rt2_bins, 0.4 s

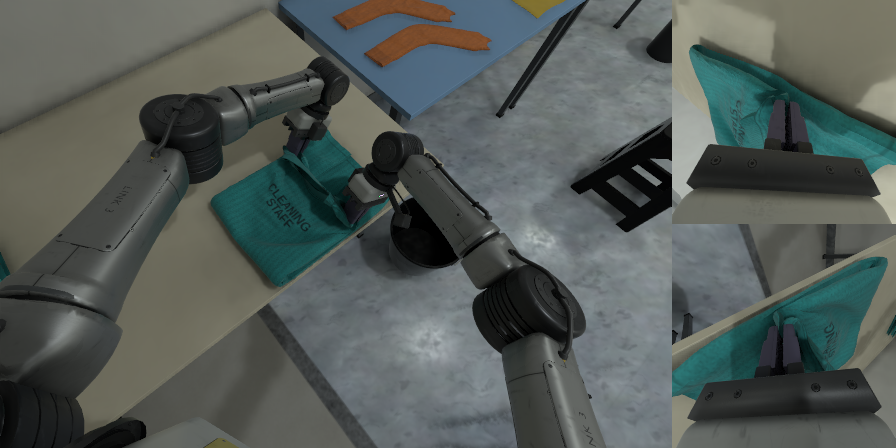R 490 120 46, -50 27 -82, -73 38 57, 4. L 595 319 46, -51 27 -82, 73 -38 -57, 4. Base. Head 26 66. Camera 213 26 653, 36 17 -92, 43 -90 0

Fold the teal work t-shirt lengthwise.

0 133 125 125 124 122 130 255 135 125 125 123 121 128 255 128 128 128 128 128
